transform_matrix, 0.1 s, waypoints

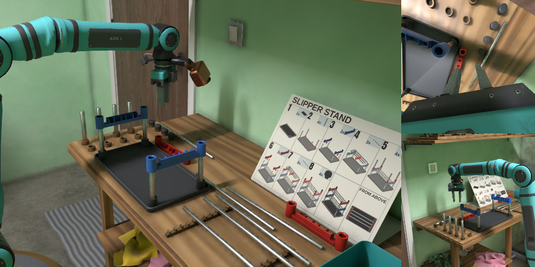R 646 284 182, -1 0 -100, 55 84 0, 34. Base. Camera 428 -1048 671, 23 88 -41, 97 -25 2
matrix: -0.837 0.547 -0.013 0.646 0.547 0.837 0.005 0.284 0.013 -0.003 -1.000 0.182; gripper: 0.034
base: 0.000 0.000 0.000

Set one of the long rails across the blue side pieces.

matrix: -0.675 0.738 -0.007 0.684 0.738 0.675 -0.001 0.293 0.004 -0.006 -1.000 0.161
